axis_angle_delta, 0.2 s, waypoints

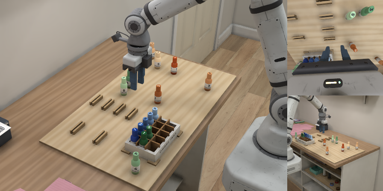R 530 123 128, -1 0 -100, 5 -100 0, 36. Camera -103 1093 894, 43 -69 -58, -84 -55 3

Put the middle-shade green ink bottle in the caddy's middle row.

position: 3.8 -4.0 -0.1; rotation: -0.75 -0.65 -0.12 0.4
